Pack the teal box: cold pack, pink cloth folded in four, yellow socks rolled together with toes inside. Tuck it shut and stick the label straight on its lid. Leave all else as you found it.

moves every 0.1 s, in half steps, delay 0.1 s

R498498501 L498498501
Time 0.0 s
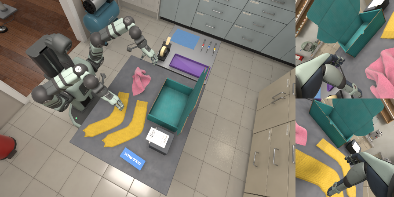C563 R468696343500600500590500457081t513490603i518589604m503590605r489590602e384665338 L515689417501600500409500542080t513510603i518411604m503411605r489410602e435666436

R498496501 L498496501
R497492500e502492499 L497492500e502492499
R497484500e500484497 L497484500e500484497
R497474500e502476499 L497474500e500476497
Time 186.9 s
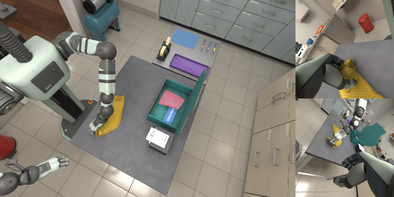C563 R412690261500600500582500558040t513513604i517566605m503565605r490566602e327634255 L441725315502600501581498559037t512488605i518439605m503438605r489440602e462633383

L503504508t500495500i500504500m500505500r500503500
L503502508t500493500i500503500m500504500r500503500
L505502507t500490500i500504500m500505500r500504500
L503504505t501489500i500504500m500505500r500505500
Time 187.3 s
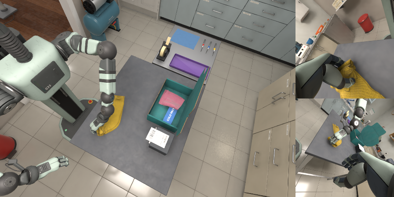C563 R412690261500600500582500558040t513513604i517566605m503565605r490566602e327634255 L442725316502600501581498559027t512484604i518443605m503444605r489444602e463633383

L503504505t501492500i500504500m500504500r500504500
L502504506i500504500m500505500r500505500
L502504506t500494500i500504500m500505500r500504500
L502504506t500494500i500505500m500505500r500505500
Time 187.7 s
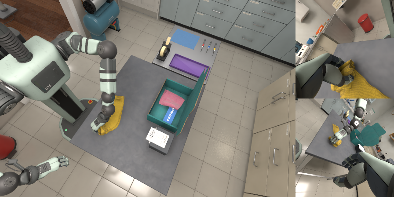C563 R412690261500600500582500558040t513513604i517566605m503565605r490566602e327634255 L442725316502600501581498559016t512477605i518448605m503449605r489449602e463633384

Lt500493500i500505500m500505500r500506500
Lt500498499i500506500m500505500r500506500
Li500507500m500506500r500506499
L501506504i500508499m500507499r500506499
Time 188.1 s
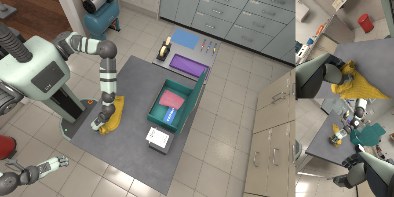C563 R412690261500600500582500558040t513513604i517566605m503565605r490566602e327634255 L443725316502600501581498559011t512476605i518451606m503453606r489455603e463633384

Li500509498m500507499r500506500
hold
Lt501490498i499506498m501503498
Lt501496499i499503499m501504498
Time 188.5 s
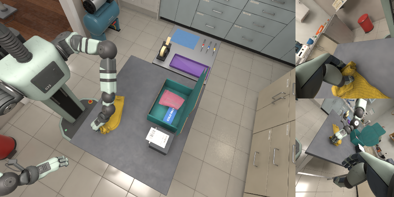C563 R412690261500600500582500558040t513513604i517566605m503565605r490566602e327634255 L443725316502600501581498558009t512479605i519456606m503458606r489461603e463633384

Lt501491498i499505498
Lt501485497i499509497m500506498
Lt502479494i499513495m500508496
Lt502478493
Lt502478493i498513495m501508496
L501502504500500503500t502477493i496512495m502509496
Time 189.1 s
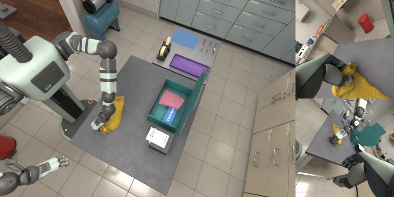C563 R412690261500600500582500558040t513513604i517566605m503565605r490566602e327634255 L443725316502600501581498558007t512478605i521457606m502459606r489461603e463633384

L505492507492500510500
L510478510485498520500t502476493r501501499
L515468511477496531500t502475493i496512495
L521464512474494536500
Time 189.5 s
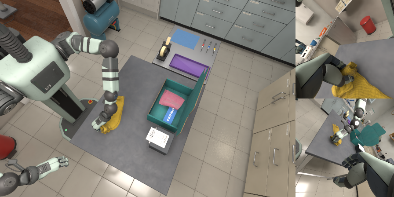C563 R412691260500600500582500558040t513513604i517566605m503565605r490566602e327634255 L444723317495600496581507559007t512478605i520458606m501459607r489461603e465634388

L524472513472492537500
L524482513469490536500i498513494
L525496512469490536500
L525508512470490533500
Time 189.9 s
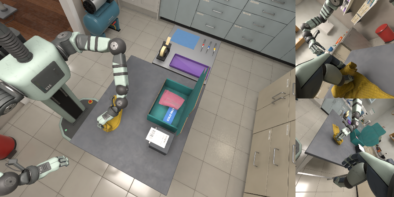C563 R412690261500600500582500558040t513513604i517566605m503565605r490566602e327634255 L448717318470592475571539558006t511477605i518457606m501459607r490461603e472645402

L522516511473490531500i500514494
L517518510477492526500
L509512509486496515500
L502504506495498506500
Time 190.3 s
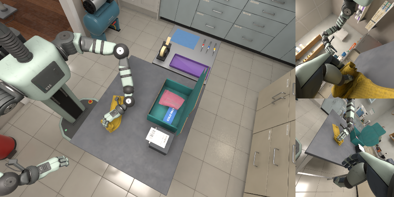C563 R413690261500600500582500558040t513513604i517566605m503565605r490566602e327634255 L452719320453576456556564552006t511476605i514456606m501459607r490461603e474663410

L498498501
hold
hold
hold
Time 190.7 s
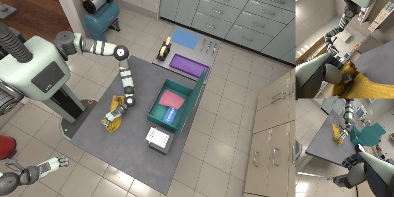C563 R412690261500600500582500558040t513513604i517566605m503565605r490566602e327634255 L452720320451574454554567551006t511476605i514456606m501459607r490461603e473665411

L501500504
L502500503
hold
hold
hold
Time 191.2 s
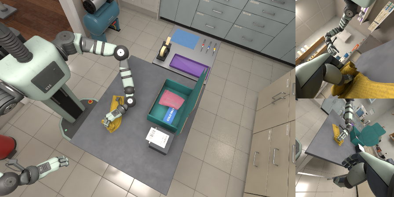C563 R412690261500600500582500558040t513513604i517566605m503565605r490566602e327634255 L453720320451574454554567551006t511476605i514456606m501459607r490461603e473665411

L503498508498492501500
L506498513497482502500
L508498514497478502500
L508500514497478502500m503508496
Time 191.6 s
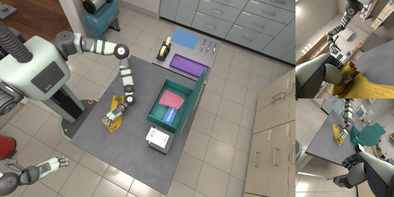C563 R412690260500600500582500558040t513513604i517566605m503565605r490566602e327634255 L454720321455573449549568555006t511476605i514456606m501459607r490461603e473665414

L504500509497486502500t503485496i503508497m502501498r499494501
Lt502500499i503493501m501487500r499485501
Lt501510499i502481500m500478498r499476499
Lt501512499i501481499m501482498r500479500
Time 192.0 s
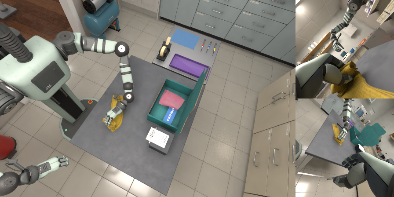C563 R412690261500600500582500558040t513513604i517566605m503565605r490566602e327634255 L455720322458572445543570557012t512476605i517452606m503451607r489451604e473666419

Lt500511499i501484498r501489499
L500498503t500505500m500494499r501495499
Lt500501500i500497500m500497500
hold
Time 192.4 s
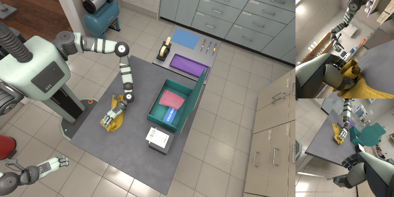C563 R412690261500600500582500558040t513513604i517566605m503565605r490566602e327634255 L455720322458572445543570557040t513487604i518434605m504435605r489435602e473666419

hold
L501498504i500501500e499506506
L509494516
L518490529502500499500t500502500i500499500m500498500r500498500
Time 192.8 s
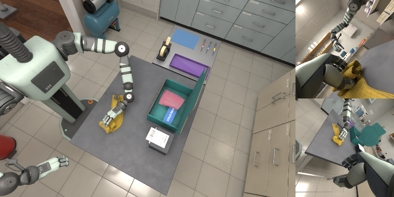C563 R412690260500600500582500558040t513513604i517566605m503565605r490566602e327634255 L455720322458572445544570557040t513487604i518434605m504434605r489434602e473666419

L524478534508500494500t500506500i500495500m500495500r500495500
L522466531516500489500t500509500i500492500m500492500r500492500
L506450513530502477500t500511500i500489500m500490500r500490500
L493442493542506466500m500492500r500492500
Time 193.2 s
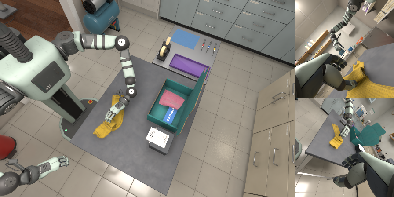C563 R413690261500600500582500558040t513513604i517566605m503565605r490566602e327634255 L460715329462579451547562563052t512493604i518428605m504428605r489428602e474659424

L483452480546514458500t500505500i500495500r500495500
L480470475543522457500
L480484472541530457500
L480494472538532461500
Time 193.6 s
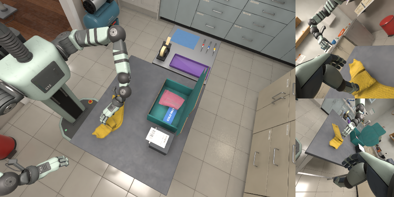C563 R412690261500600500582500558040t513513604i517566605m503565605r490566602e327634255 L457707325485597482568523569065t512500604i518422605m504422605r489421602e471634413

L480496475532530465500
L483498483525524473500
L490498492515514482500
L497498500
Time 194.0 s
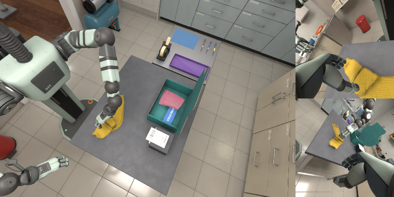C563 R412691260500600500582500558040t513513604i517566605m503565605r490566602e327634255 L455706320508600505583491556066t512500604i518421605m504422605r489421602e461621392

hold
hold
L489506491502498499500t500497500i500502500m500502500r500502500
L474514477504496495500t500494500i500505500m500505500r500505500e494514470
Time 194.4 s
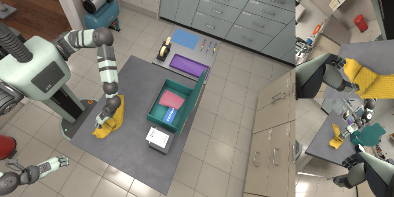C563 R413690261500600500582500558040t513513604i517566605m503565605r490566602e327634255 L455706320509599506583490555066t512500604i518422605m504422605r489421602e460620390

L458524458506494491500t500491500i500508500m500508500r500508500
L448532446508492490500t500489500i500510500m500510500r500510500
L443536443508492490500t500498500i500507500r500507500
L445536446508492490500t500495500i500502500m500501500r500505500
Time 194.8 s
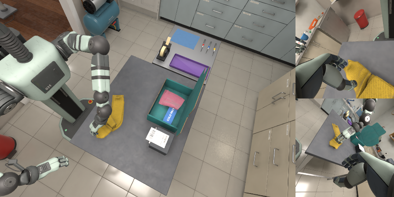C563 R412690260500600500582500558040t513513604i517566605m503565605r490566602e327634255 L446712311514598511579482558046t513490604i518431605m504431605r489431602e456623380

L461538462504494492500t500500501i500501500m500501500r500501500
L479538481501496494500t500496500i500504500m500504500r500503500
L493538497t500499500i500501500m500501500
L500532503t500493499i500504500m500502500r500505500
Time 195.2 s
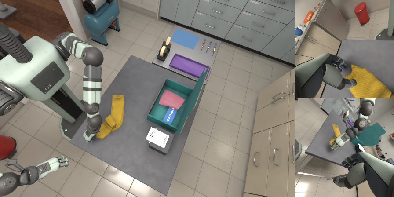C563 R412690260500600500582500558040t513513604i517566605m503565605r490566602e327634255 L439721303519597515576476561041t513488605i518434605m504434605r489434602e450628369

L501520504t500499500i500502500m500502500r500501500
L503506505500500500500t500497500i500505500m500505500r500504500
L506504508t500496500i500505500m500505500r500504500
L506504508i500505500m500505500r500505500
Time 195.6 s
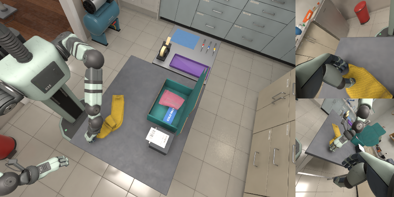C563 R412690261500600500582500558040t513513604i517566605m503565605r490566602e327634255 L439724303519597515576476561034t513485604i518438605m504438605r489438602e450631367

L506502508t500496500i500505500m500505500r500504500
L506502508t500496500i500505500m500505500r500505500
L506502508t500496500i500504500m500505500r500504500
L504502509t500496500i500504500m500505500r500505500
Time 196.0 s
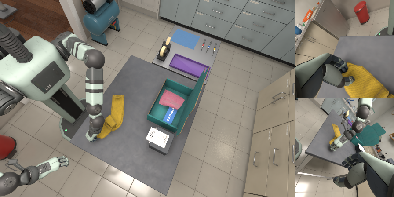C563 R412690261500600500582500558040t513513604i517566605m503565605r490566602e327634255 L440725304519597515576476561023t513480604i518445605m504444605r489444602e451631368

L503502508t500496500i500504500m500505500r500504500
L505502507t500496500i500504500m500505500r500505500
L505502507t500496500i500504500m500504500r500504500
L506502508t500495500i500504501m500504500r500504500
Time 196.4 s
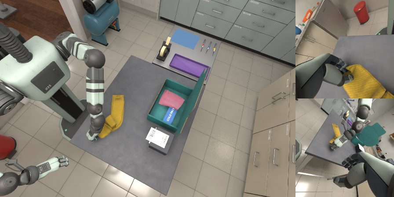C563 R412690261500600500582500558040t513513604i517566605m503565605r490566602e327634255 L441725305519597515576476561012t513475605i518450605m504450605r489450602e451631369

Lt500495500i500503501m500505500r500506500
Lt500495500i500504500m500505500r500506500
Lt500495500i500506500m500505500r500506500
Lt500495500i500505499m500505500r500506500
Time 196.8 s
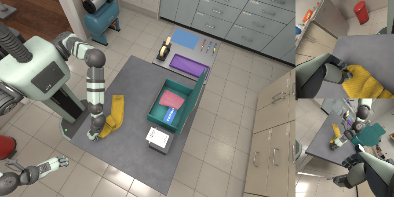C563 R412690261500600500582500558040t513513604i517566605m503565605r490566602e327634255 L442725306519597515576476561001t513470605i518456605m504456606r489456603e452631369

Lt500494500i500505499m500506500r500505500
hold
Lt500491497m500503498
Lt501483494i499509497m500505497
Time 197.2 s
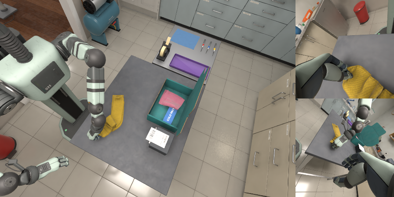C563 R412690261500600500582500558040t513513604i517566605m503565605r490566602e327634255 L442725306519597515576476561000t513470606i518457606m503459606r489462603e452631369

Lt502476491i498512495m500507496
Lt502476491i498513495
hold
Lm502506497
hold
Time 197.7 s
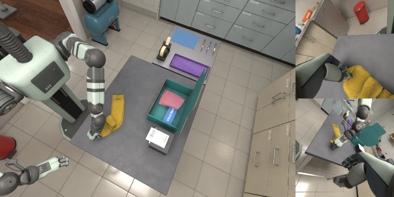C563 R412690261500600500582500558040t513513604i517566605m503565605r490566602e327634255 L442725306519597515576476561000t511470606i514458605m502460606r489462603e452631369

hold
hold
L500496503498500501500
L506482508493500507500
L511466516487500516500
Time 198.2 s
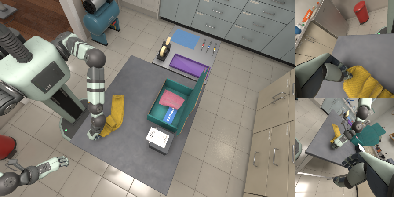C563 R412690260500600500582500558040t513513604i517566605m503565605r490566602e327634255 L442725306519597515576476561000t512470606i514458605m503460606r489462603e452631369

L524454527480498527500
L534450537473498534500
L544458545466496539500e568536607
L545472547466496541500e561556604
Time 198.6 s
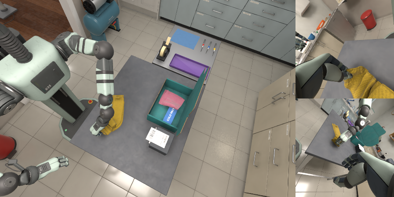C563 R412690260500600500582500558040t513513604i517566605m503565605r490566602e327634255 L446717310501600501577498563000t512470606i514458605m503460606r489462603e462630383

L545488547467496540500e548572593
L544502545466496539500
L542514542466496539500
L540524543466496539500
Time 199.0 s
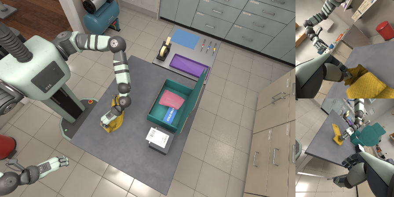C563 R413690261500600500582500558040t513513604i517566605m503565605r490566602e327634255 L455713318473593476570536561000t512470606i514458605m503460606r489462603e472644404

L535526536470496533500
L529522531475496527500
L515512518484498516500
L503504508
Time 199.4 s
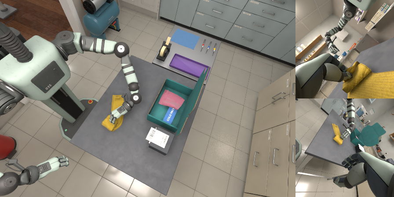C563 R413690261500600500582500558040t513513604i517566605m503565605r490566602e327634255 L462718325453576456556564552000t512470606i514458605m503460606r489462603e474664414

L498500501
hold
hold
hold
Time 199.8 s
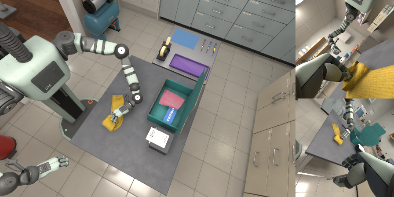C563 R412690261500600500582500558040t513513604i517566605m503565605r490566602e327634255 L463719326451574454555567550000t512470606i514458605m503460606r489462603e473666415

L503500508500498500500
L508502514
L510504518500498500500
L509504516500498500500
L505502511t502485494i503505498m500500498r499494500
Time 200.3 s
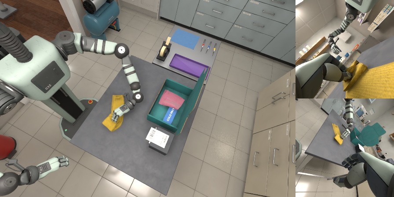C563 R412690261500600500582500558040t513513604i517566605m503565605r490566602e327634255 L464719328451574454554567551000t512470606i514458605m503460606r489462603e473666416

Lt501501498i502493501m500490501r499485501
Lt501512499i502482501m500482501r499477501
Lt500514499i501480501m500479501r501485500
Li501484499m500487499r502494499
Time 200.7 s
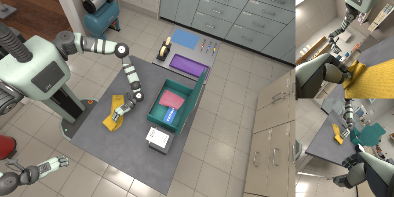C563 R413690261500600500582500558040t513513604i517566605m503565605r490566602e327634255 L465720329452574454554567551007t513472605i517453607m503451606r488448603e473666417

Lt500505500i501493499r501496499
Li500498499
hold
hold
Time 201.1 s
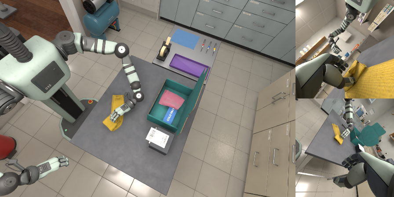C563 R412690261500600500582500558040t513513604i517566605m503565605r490566602e327634255 L465720329452574454554567551032t513483605i518439606m503438605r490439602e473666417

L501498504
L512496514
L522488524503500498500t500501500i500499500m500499500r500499500
L521468522512500486500t500504500i500495500m500496500r500495500
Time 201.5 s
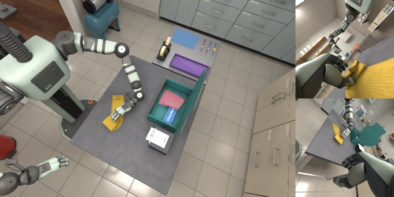C563 R412690261500600500582500558040t513513604i517566605m503565605r490566602e327634255 L467719330452574454554567552032t513483605i517438605m503438605r489438602e473666417

L510448515523500474500t500508500i500492500m500492500r500492500
L492440496535500463500t500510500i500490500m500490500r500490500
L476446480543500457500t500512500i500489500m500489500r500489500
L463468468545502453500t500512500i500489500m500489500r500489500e474382435
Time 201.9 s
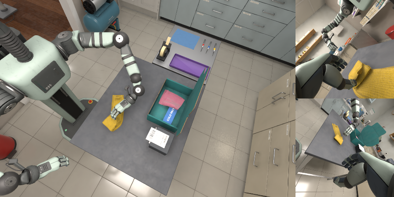C563 R413690261500600500582500558040t513513604i517566605m503565605r490566602e327634255 L469710332469590470565543562049t513491605i518429605m503429605r489429603e474648418

L455488461544502455500t500512500i500490500m500489500r500489500e463402416
L456498462537502459500i500493500e458424409
L464500469532502465500
L480500485518502480500
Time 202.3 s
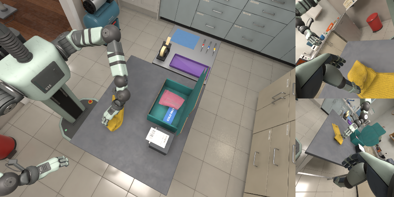C563 R412690260500600500582500558040t513513604i517566605m503565605r490566602e327634255 L461708325499600499573501569075t512505605i518417605m503417606r489417603e466626402

L490498497
L500498503500500500500
hold
hold
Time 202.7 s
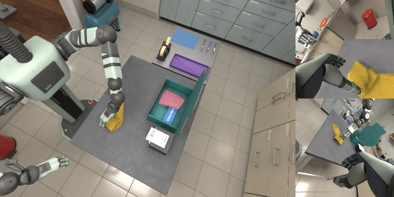C563 R413690261500600500582500558040t513513604i517566605m503565605r490566602e327634255 L460708324505600505573493568076t512505605i518417605m503417605r489416603e463621396

hold
hold
L497498502
hold
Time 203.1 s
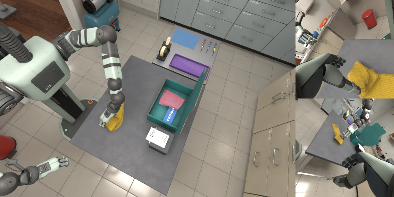C563 R412690260500600500582500558040t513513604i517566605m503565605r490566602e327634255 L459708323505600505573493568076t512505605i518417605m503417605r489416603e463621396

hold
hold
L497512500502496499500
L495526496503492498500
L491542494504486495500
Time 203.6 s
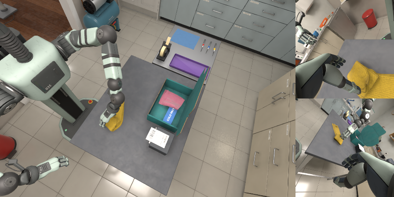C563 R412690261500600500582500558040t513513604i517566605m503565605r490566602e327634255 L459708323505600505572493569076t512505605i518417605m503417605r489416603e463622395

L493550493504482495500
L495550496503488498500
L497542500502494499500
L498534501
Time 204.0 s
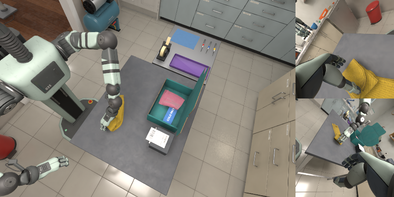C563 R412690260500600500582500558040t513513604i517566605m503565605r490566602e327634255 L458718321507599509565489575076t512505605i518417605m503417605r489416603e463626391

L498528504i500501500m500501500
L499516506t500499500i500501500m501500500r500503500
L502506506t500496501i500502501m500501500r500505500
L503502508t500489502i500505501m500503500r500505500
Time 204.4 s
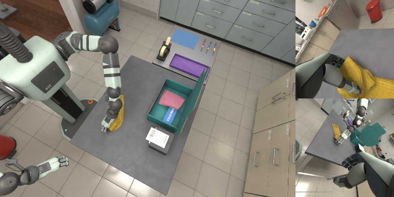C563 R412690261500600500582500558040t513513604i517566605m503565605r490566602e327634255 L458724321507599509564488576075t512505605i518418606m503417605r489417603e464630389

L503502508i500506501
L503502508t501486501i500507500m500505500
L503502508498500501500t501492500i500503500m500503500r500501500
L503502508t501489500i500505500m500504500r500502500
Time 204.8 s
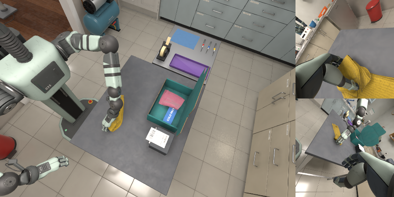C563 R412690261500600500582500558040t513513604i517566605m503565605r490566602e327634255 L458724322507599509564488576062t512496606i518423607m503420605r489422603e465630390

L503502508t500490499i500505500m500504500r500503500
L503502508i500506500m500504500r500503500
L503502508498500501500t501492499i500505500m500504500r500504500
L503502508497500502500t501492498i500506499m500505500r500505500
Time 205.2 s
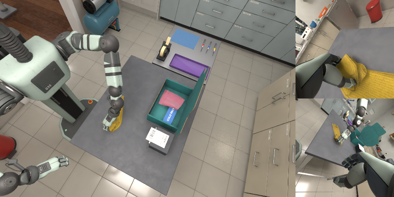C563 R412690261500600500582500558040t513513604i517566605m503565605r490566602e327634255 L459724323507599508564489576048t513487606i517429606m503424605r489424603e465630391

L501502509495500503500t501488497i500510498m500510499r500507500
L501502509495500506500t501486496i500512498m500513499r500509500
L503502508495500506500i500510498m500511499r500510500
L503500508493500505500t500494499i500506499m500507500r500511500
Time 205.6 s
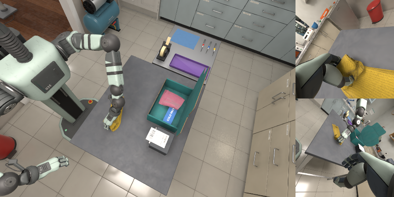C563 R412690261500600500582500558040t513513604i517566605m503565605r490566602e327634255 L460725324505600506564493576027t513477603i517439605m503434605r489432603e466631393

L503500508493500505500t500498500m500504500r500510500
L503500508493500505500t500501501i500502500m500503500
L506500508493500505500t500500501i500502500m500503500r500505499
L504500509495500506500t500497500i500504500m500503500r500504499
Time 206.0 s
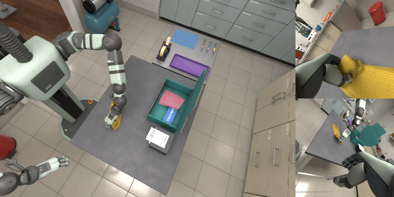C563 R412690261500600500582500558040t513513604i517566605m503565605r490566602e327634255 L461725325501600501565498576017t513473602i517444604m503442604r489444603e468632396

L504500509495498506500t500495499i500505500m500503500
L504500509492498506500t501491497i500508498m500504499r500503500
L504500509492500506500t501491497i500508498m500505499r500503500
L504500509493500507500t501491497i500508498r500504500
